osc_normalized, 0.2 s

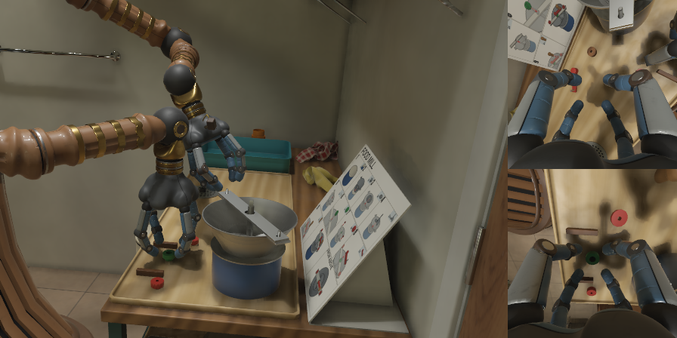R 597 -53 846, 0 0 -100, 84 -54 0, 60, tips 0 -40 179, 39 0 178, 0 40 179, -39 0 178. L 675 131 955, 49 -9 -87, -17 -98 0, 62, tips 0 41 179, 40 0 179, 0 -40 178, -41 0 179. Base. Camera 957 -901 1337, -19 93 -31, 97 22 6

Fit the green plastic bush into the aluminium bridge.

[0.000, -0.004, -0.071, 0.000, 0.000, 0.000, 0.51, 0.000, 0.057, 0.000, -0.047, 0.000, 0.000, 0.000, -0.050, 0.000, 0.047, 0.000, 0.000, 0.000, 0.000, 0.000, 0.000, 0.000, 0.000, 0.41, 0.000, -0.022, -0.002, -0.029, 0.000, -0.006, 0.000, 0.023, -0.006, 0.030, 0.000, -0.007, 0.000, 0.000, 0.000]
